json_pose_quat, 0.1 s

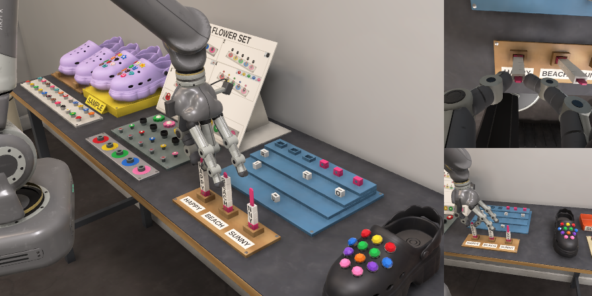R 438 128 103, 1 -1 -100, 38 -92 1, 14, tips 0 -20 176, 30 111 167, 0 18 178, -30 111 167. Base. Camera 277 -920 666, 18 87 -45, 97 -23 -7
{"arm": {"position": [0.438, 0.128, 0.103], "rotation": [0.004, 0.981, 0.195, 0.004], "gripper": 0.014, "thumb": [0.000, -0.020, 0.176], "index": [0.030, 0.111, 0.167], "middle": [0.000, 0.018, 0.178], "ring": [-0.030, 0.111, 0.167]}, "base": [0.000, 0.000, 0.000]}

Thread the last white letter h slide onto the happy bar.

{"arm": {"gripper": 0.015, "thumb": [0.000, -0.021, 0.176], "middle": [0.000, 0.019, 0.178], "ring": [-0.030, 0.111, 0.168]}}
